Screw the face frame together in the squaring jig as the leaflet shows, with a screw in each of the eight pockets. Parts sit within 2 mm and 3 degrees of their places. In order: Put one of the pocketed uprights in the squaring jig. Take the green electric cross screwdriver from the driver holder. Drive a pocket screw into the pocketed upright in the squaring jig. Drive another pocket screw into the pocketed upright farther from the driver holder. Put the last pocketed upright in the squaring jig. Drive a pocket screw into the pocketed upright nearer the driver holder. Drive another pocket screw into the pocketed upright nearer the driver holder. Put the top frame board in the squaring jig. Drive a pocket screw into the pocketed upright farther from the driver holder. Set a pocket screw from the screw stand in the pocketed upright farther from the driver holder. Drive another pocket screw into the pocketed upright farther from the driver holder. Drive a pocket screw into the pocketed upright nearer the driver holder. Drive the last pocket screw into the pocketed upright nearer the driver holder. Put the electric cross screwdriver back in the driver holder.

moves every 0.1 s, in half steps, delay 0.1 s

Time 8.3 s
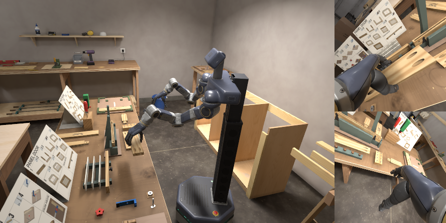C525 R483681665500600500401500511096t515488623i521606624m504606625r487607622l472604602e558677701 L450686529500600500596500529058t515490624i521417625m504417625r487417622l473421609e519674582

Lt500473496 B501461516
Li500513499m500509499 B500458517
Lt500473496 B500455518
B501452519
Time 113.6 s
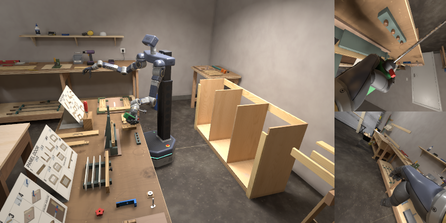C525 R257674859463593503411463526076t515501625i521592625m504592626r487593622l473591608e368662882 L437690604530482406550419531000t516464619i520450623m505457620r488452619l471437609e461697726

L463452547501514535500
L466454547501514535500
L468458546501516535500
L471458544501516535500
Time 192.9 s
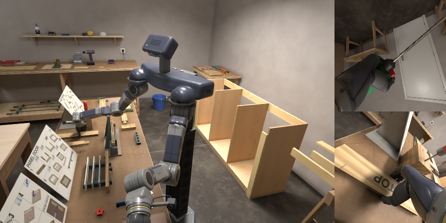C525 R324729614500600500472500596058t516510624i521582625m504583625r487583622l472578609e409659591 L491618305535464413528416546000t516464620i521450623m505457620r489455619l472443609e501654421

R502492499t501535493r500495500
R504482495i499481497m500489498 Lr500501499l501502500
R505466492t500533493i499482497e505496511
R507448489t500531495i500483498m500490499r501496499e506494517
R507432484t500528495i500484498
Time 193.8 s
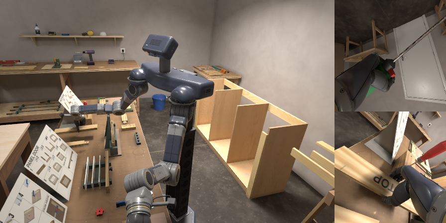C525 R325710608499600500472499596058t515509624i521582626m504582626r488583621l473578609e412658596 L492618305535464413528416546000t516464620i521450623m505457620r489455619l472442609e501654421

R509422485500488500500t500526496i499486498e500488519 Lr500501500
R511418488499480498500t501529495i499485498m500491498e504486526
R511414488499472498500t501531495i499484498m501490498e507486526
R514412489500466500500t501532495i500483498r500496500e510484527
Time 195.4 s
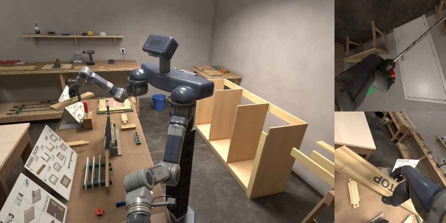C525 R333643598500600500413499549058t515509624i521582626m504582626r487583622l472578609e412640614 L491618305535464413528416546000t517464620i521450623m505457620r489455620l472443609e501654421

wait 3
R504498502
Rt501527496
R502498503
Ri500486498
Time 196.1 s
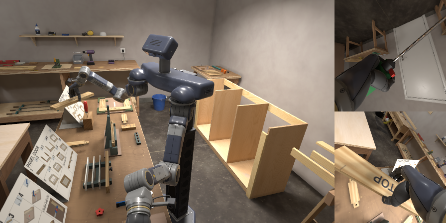C525 R333643598500600500413499549058t515509624i521582625m504582625r487582622l472578609e412640614 L491618305535464413528416546000t517464620i521450623m505457620r489455620l472443609e501654421

Rt500527496
hold
B496498501
B488495503
B479492504
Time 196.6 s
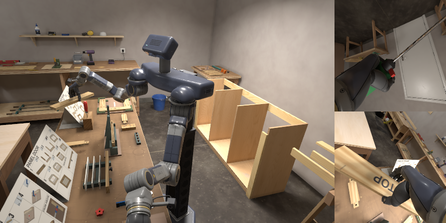C525 R333644598500600500413499549058t515509624i521582625m504582625r487582622l472578609e412640614 L492619305535464413528416546000t517464620i521450623m505457620r489455620l472443609e502654421

B471488506
B464485508
B458482510
B452480510
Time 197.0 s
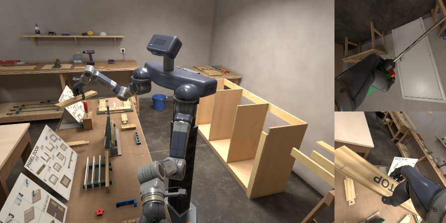C525 R339643606499600500412499547058t515509624i521582625m504582625r487582622l472578609e418640624 L503618316536464414527416547000t517464620i521450623m505457620r489455620l472443609e511654432

B447478511
B442476513
B439474514
B437474514
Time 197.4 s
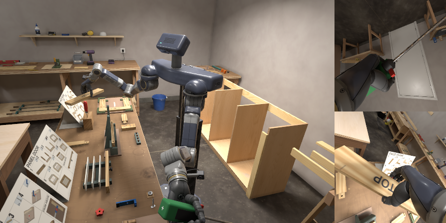C525 R349644622500600500410499544058t515509624i521582625m504582625r487582622l472578609e427640642 L522619338539464415525416548000t517464620i521450623m505457620r489455620l472443609e526654454

B437474513
B437473514
B439474514
B441475513
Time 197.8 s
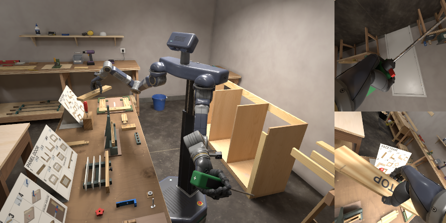C525 R360643642499600500408499540058t515509624i521582625m504582625r487582622l472578609e437640665 L546618366543464417524416549000t517464620i521450623m505457620r489455620l472443609e544654482

B444477512
B449479511
B455481510
B461484508
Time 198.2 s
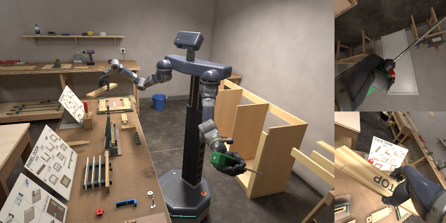C525 R369643660499600500407499537058t515509624i521582625m504582625r487582622l472578609e445640686 L565618391546464419522416550000t517464620i521450623m505457620r489455620l472443609e560654506

B468487507
B476490505
B484493504
B493497502
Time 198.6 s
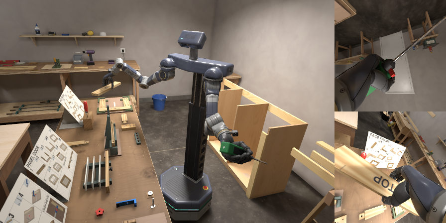C525 R374644671499600500406499534058t515509624i521582625m504582625r487582622l472578609e449640698 L576618406548464420521416550000t517464620i521450623m505457620r489455620l472443609e568654521

B500496497
B504490488
B507481478
B510472467
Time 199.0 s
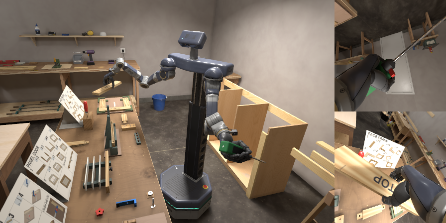C525 R374643674499600501407499536058t515509624i521582625m504582625r487582622l472578609e449640702 L573619407547464419521416550000t517464620i521450623m505457620r489455620l472443609e566654524

B513463457
B515455449
B517449442
B518444436
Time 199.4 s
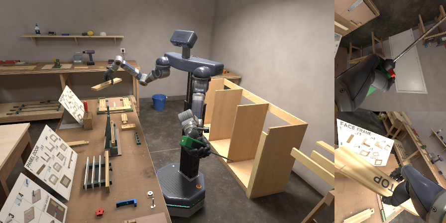C525 R366643704499600500412499547058t515509624i521582625m504582625r487582622l472578609e444640721 L530618414536464414527416547000t517464620i521450623m505457620r489455620l472443609e537654530

B519440431
B520437428
B521435427
B521435427
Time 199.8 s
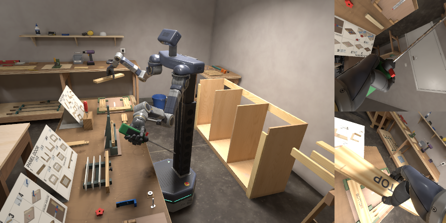C525 R361643753500600501423499564058t515509624i521582625m504582625r487582622l472578609e441640755 L461619436518464408536416540000t517464620i521450623m505457620r489455620l472443609e493654548

B520437428
Rt500528496i500485499 B518440431
B517445436
B516450443
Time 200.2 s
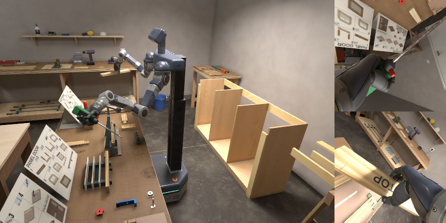C525 R366644807500600500439500579058t515509624i521582625m504582625r487582622l472578609e445640790 L394618475497464407544416532000t516464620i521450623m505457620r489455620l472443609e450654577

Rt500530495i499484498 B515457451
Rt501532494m501490498 B513464459
Ri500483497 B510473468
B507482478
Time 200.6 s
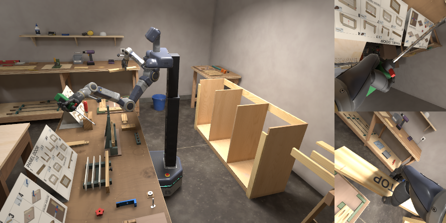C525 R377644843500600500452500588058t515509624i521582626m504582625r487582622l472578609e452640814 L354618511483463408548416525000t516464620i521450623m505457620r489455620l472443609e424654602

Rt501531495 B503491489
L506500491
Rt501530495i499485498m500491498
hold
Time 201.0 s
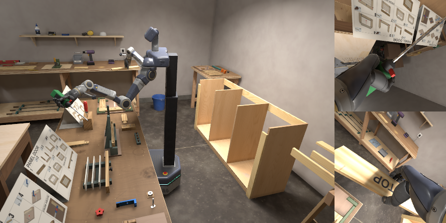C525 R381644852500600500456500590058t515509624i521582625m504582625r487582622l472578609e455640820 L345618521479464409549416522000t517464620i521450623m505457620r489455620l472443609e418654610

Rt501528496m500491499
hold
R502500503
hold
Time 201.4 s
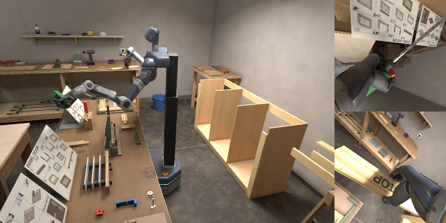C525 R381644851500600501456499590058t515509624i521582625m504582626r487582622l472578609e455640820 L345618520479464409549416522000t517464620i521450623m505457620r489455620l472443609e418654610

hold
hold
R502500499
R497510495
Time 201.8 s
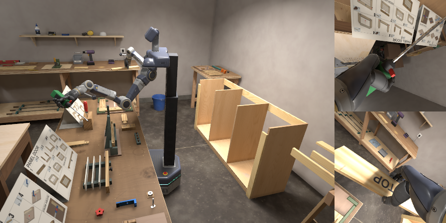C525 R381643851500600501456499590058t515509624i521582625m504582626r487582622l472578609e455640820 L345618521479464409550416522000t517464620i521450623m505457620r489455620l472443609e418654610

R490524488500502500500
R481548474500504500500
R472568463500506500500
R467580459500506500500t501529495e487542472
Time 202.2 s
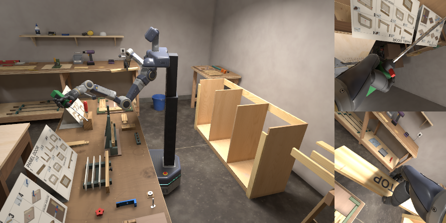C525 R379650849500600500457500590058t515509624i521582625m504582626r487582622l472578609e454644817 L345618521479464409549416522000t517464620i521450623m505457620r489455620l472443609e418654610

R466582457500506500500e487538472
R465584456498506501500e485538469
R463584457499506503500e483536468
R464584459501508502500e481534470
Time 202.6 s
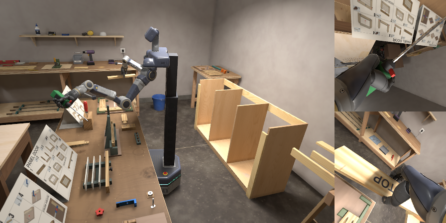C525 R371668839500600500462500592058t515509624i521582625m504582626r487582622l472578609e451653811 L345618521479464409549416522000t517464620i521450623m505457620r489455620l472443609e418654610

R466584457500508500500e478530469
R466584457500506500500e476526470
R466584457500506500500e476522470
R466584457500506500500e472520470
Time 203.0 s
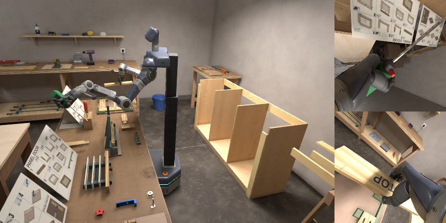C525 R362687830500600500467500594058t515509624i521582625m504582626r487582622l472578609e447660804 L345618520479464409549416522000t517464620i521450623m505457620r489455620l472443609e418654610

R465582456498506501500e470516471
R467580459499506503500e467512474
R469574463501506502500e466508476
R477554472500504500500
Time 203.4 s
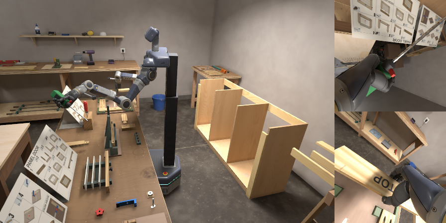C525 R354706820500600500471500596058t515509624i521582625m504582626r487582622l472578609e441664798 L345618520479464409549416522000t517464620i521450623m505457620r489455620l472443609e419654610

R487532482
R496512493501502502500
hold
hold
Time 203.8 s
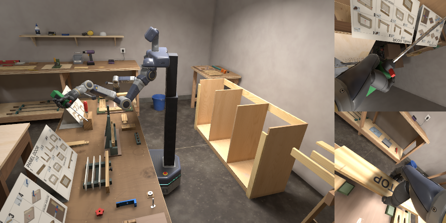C525 R350715816500600500473500596058t515509624i521582625m504582626r487582622l472578609e437665795 L345618520479464409549416522000t517464620i521450623m505457620r489455620l472443609e419654610

R503498501498500501500
hold
hold
R502502503
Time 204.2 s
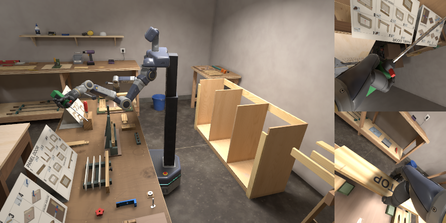C525 R350715816500600500474500596058t515509624i521582625m504582626r487582622l472578609e437665795 L345618520479464409549416522000t517464620i521450623m505457620r489455620l472443609e419654610

R502508503499498503500
R502518503500498504500
R505524504500498504500
R504522502
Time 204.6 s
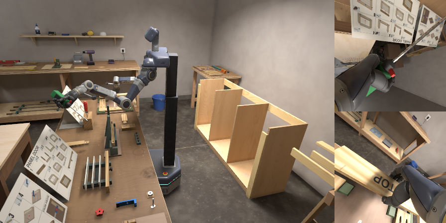C525 R350717816499600500473500596058t515509624i521582625m504582626r487582622l472578609e438665794 L345618520479464409549416522000t517464620i521450623m505457620r489455620l472443609e419654610

R504516502
R503512501
R503508501
R502506499
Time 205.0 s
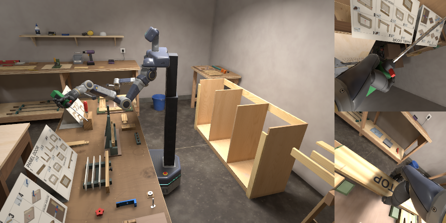C525 R351722817498600500472499596058t515509624i521582625m504582626r487582622l472578609e439667793 L345618520479464409549416522000t517464620i521450623m505457620r489455620l472443609e419654610

R502504496
R504504495
R504504495
R503506498
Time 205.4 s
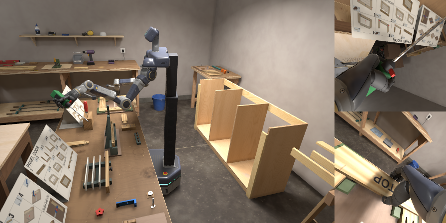C525 R351723816498600500472499596058t515509624i521582625m504582626r487582622l472578609e439667792 L345618520479464409550416522000t517464620i521450623m505457620r489455620l472443609e419654610

R503508501
R503508501
R503510501t502528496m500491498
R500510500
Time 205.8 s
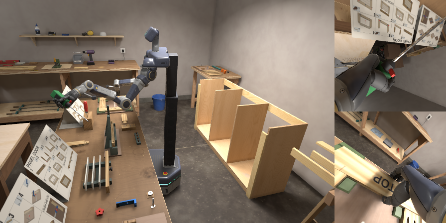C525 R350725815497600501472499596058t515509624i521582625m504582626r487582622l473578609e439667792 L345618520479464409550416522000t517464620i521450623m505457620r489455620l472443609e419654610

R497504499
R497502499
R497502499t502530495i500485498r500496499
hold
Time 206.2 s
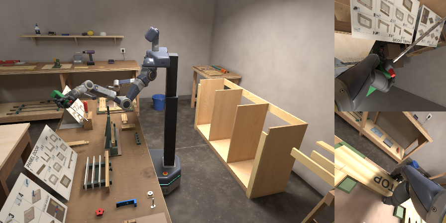C525 R350726815498600500472499596058t515509624i521582625m504582625r487582622l472578609e438667792 L345618520479464409550416522000t517464620i521450623m505457620r489455620l472443609e418654610

hold
R498504501t501516499i500492499m500495499r500498500 Lt498478492i498517492r500501499l502504499
Rt501500500i500500501m500499500r500500501
Rt500499500i500502500m500502500r500502500l500502500
Rt500498500i500503500m500503500r500503500l500503500
Rt501497500i500504500m500504500r500504500l500505500
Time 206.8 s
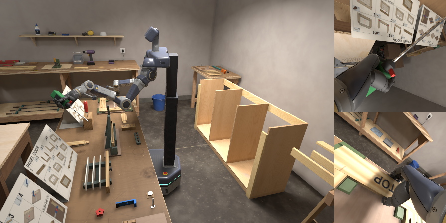C525 R350726815498600500473499596062t514506624i521584626m503583625r487584622l472579609e438667792 L345618520479464409550416522000t516464620i521450623m505457620r489456619l472443609e418654610

R502502499t501494500i500507500m500509500r500507500l500510500
Rt502493500i500507500m501511500r501507500l500513499
Rm501510500
Rt500499500m501507501
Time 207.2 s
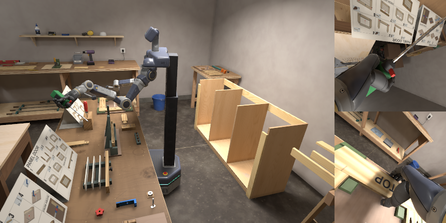C525 R349726815498600500472499596076t515500624i521591626m504592625r487591622l472592608e438667792 L345618520479464409550416522000t516464620i521450623m505457620r489456619l472443609e418654610

Rt500501500
R502498503t500502500l500501500
R504492502
R504478502m500501500e502494511
R504462502m500497500
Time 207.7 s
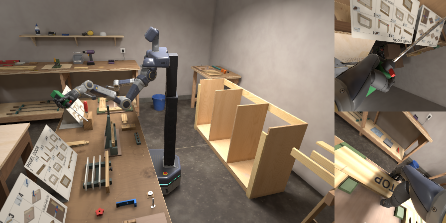C525 R350725815498600500472499596079t515501624i521592626m504597626r488592622l472594607e438667792 L345618520479464409549416522000t516464620i521450623m505457620r489456619l472443609e419654610

R504452502m500496500 Lt498477491r500499501l501503499
R506448501
R504456502
R504472502
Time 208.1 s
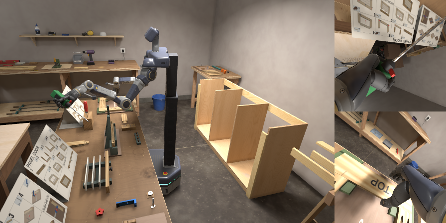C525 R350716815497600500472499596077t515501624i521592626m504593626r488592622l472593608e439666794 L345618520479464409550416522000t516464620i521450623m505457620r489455620l472444609e418654610

R503486501
hold
hold
hold
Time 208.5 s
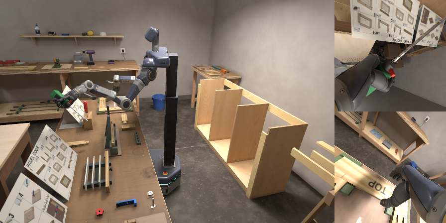C525 R350712815498600500472499596077t515501624i521592626m504593626r488592622l472593608e439665795 L345618520479464409550416522000t516464620i521450623m505457620r489455620l472444609e418654610

Ri500501500m499499499
Rt500497500i499504500m500485496r500493499l500499500
Rt500492500i497509500m500464482r500468490l502481503
Rt500489499i495511498m501459464r502451467l506454490
Rt500491499i496508498m502470456r502461451l507449464
Rt500495499l503472453 Lr500501499l500502500
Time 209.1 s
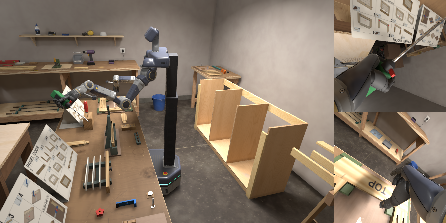C525 R350712815498600500472499596071t515493624i518603625m505556605r488557608l475567610e439665795 L345618520479464409550416522000t516464620i521450623m505457620r489455620l472444609e418654610

Ri499503499r501497482l501494467
Rm500499496r500500496
Rr500500498l501500498
Rm500500499r500500498l500500498 Ll501504499 B499500503
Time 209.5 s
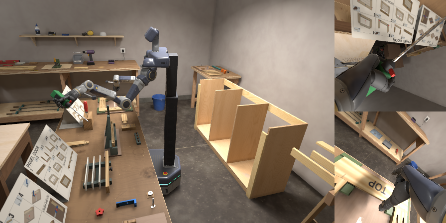C525 R350712815498600500472499596071t515488623i515606624m506543575r490540570l479538563e439665795 L345618520479464409550416522000t516464620i521450623m505457620r488455619l471443609e418654610

Rr500500498l500500498 B495499510
R503498501r500500498 B490497522
Rr500500498l500500499 B486495534
Rl500501499 B481493544
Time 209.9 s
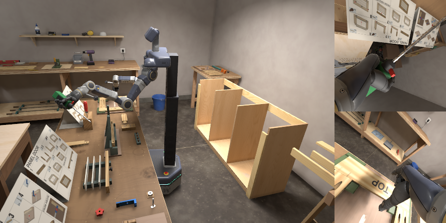C525 R348712812498600500469499595071t515488623i515606624m506543574r490540568l479538561e438665794 L352619517482464409549416524000t516464620i521450623m505457620r488455619l471444609e424654608

B477492553
B473491562
B471490568
B469489573
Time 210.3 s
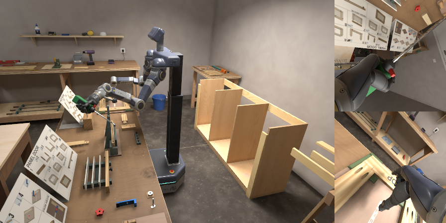C525 R342712793498600500455499589071t515488623i515606624m506543574r490540566l478539560e433665790 L393618503497464407544416531000t516464620i521450623m505457620r488455619l471444609e448654605

B468488576
B467488577
B468488576
Lr500499501l502504499 B469488574
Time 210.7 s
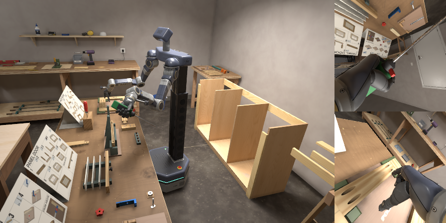C525 R338712765498600499435499576071t515488623i515606624m506543574r490540566l478539560e427665783 L454619494518464409536416541000t516464620i521450623m505457620r488455619l471444609e485654606

B470489570
Lt499477491i499516492r500501500l503504499 B473491564
B476492556
B480493547
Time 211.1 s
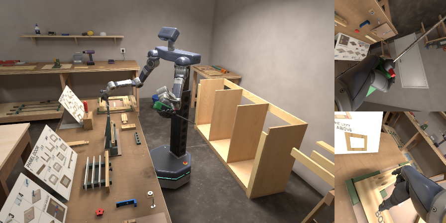C525 R341712740498600499421499561071t515488623i515606624m506543574r490540566l478539560e423665775 L512618499537464415527416547000t516464620i520450622m505457620r488455620l472444609e518654615

Lr500499500l502502499 B484495537
B489496526
B494498514
Li500515494r500501499
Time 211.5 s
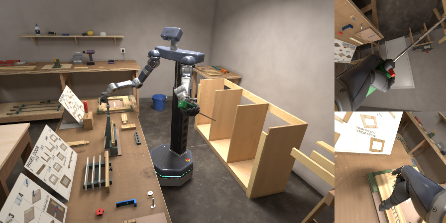C525 R344712726498600498414499551071t515488623i515606624m506543574r490540566l478539560e422665771 L542618507547464420521416550000t516464620i519451622m505457620r488455620l472444608e534654623

hold
hold
Lt498477491l501502500
hold
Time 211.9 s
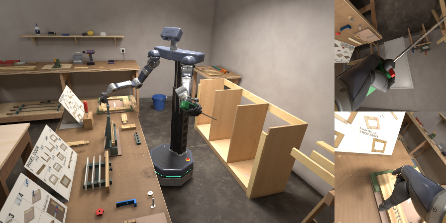C525 R344712724498600498414499550071t515488623i515606624m506543574r490540566l478539560e422665771 L543619507548464420520416550000t517464620i522449623m505457620r488455619l472443608e535654623

hold
hold
hold
R505500497500494500500t500508501i500497501
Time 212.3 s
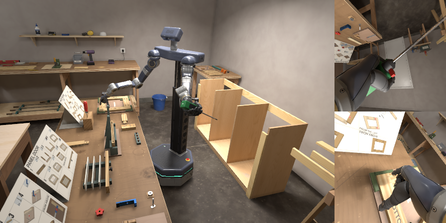C525 R344712725498600498414499550071t515488623i515606624m506543574r490540566l478539560e422665771 L544618508548464420520416550000t517464620i522449623m505457620r488455619l472443609e536654623

R511500491500488500500t500515501i500489501
R518500484500478500500t500515498i500489501
R525500475500470500500t500512493i500488497
R527500471500466500500t500512486i500487488
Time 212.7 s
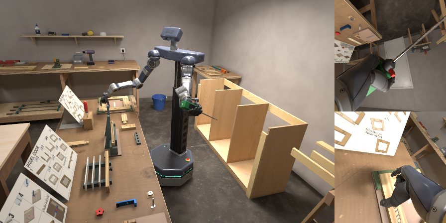C525 R346712722498600498409499542052t515502624i515595625m506543574r490540566l478539560e424666772 L544618508548464420520416550000t517464620i522449623m505457620r488455619l472443609e535654623

R529502467500464500500t501510485i501486483
R529500467500462500500t501511490i501490487e514504515
R529500467500462500500t501511495i501490494e511502517
R529500467498462501500t501510498i501490499e509500514
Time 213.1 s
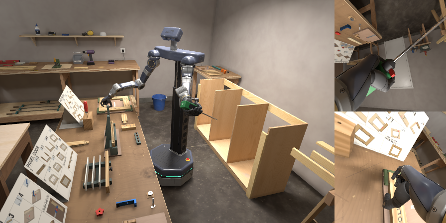C525 R352712715499600499401499516029t516517608i516577609m506543574r490540566l478539560e428668775 L544618508548464420520416550000t517464620i522449623m505457620r488455619l472443609e535654623

R529502467498462501500t501509499i502488500 Lt499477491i497517491r500500501
R529502467500462500500i501495500
R529500467500462500500t500504500i500495500
R529500467500464500500t500499500i500498499 Li498514494
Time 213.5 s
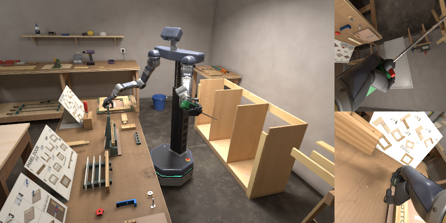C525 R359713707499600498401498487011t517529606i518565608m506543574r490540566l478539560e430668777 L544618508548464420520416550000t517464620i522451622m505457620r488455620l472443609e535654623

R529500470500464500500t500503498i502490496m500500498r500501498l501500498
R530502469500462500500t500502500i500499500m500501500r500501500l501500500e487488513
R529502467500462500500t501505498i501494498m500501500r500500499l500500499
R527500469499462498500t500500501i499504502m500500502r500500501l500500501
